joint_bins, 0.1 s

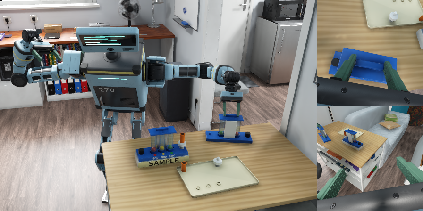R joints 65 75 39 132 -54 85 -2, 305 -298 422, 58 70 -42, 81 -53 25, 110. L joints 137 122 -90 103 -83 68 -20, 330 678 155, 61 1 -79, 1 -100 -1, 59. Torso joints 337. Base. Camera 1865 409 975, -89 -7 -46, -9 100 1

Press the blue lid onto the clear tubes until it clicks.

128 127 129 128 128 129 128 255 127 128 132 128 129 131 129 106 128 128 128 128
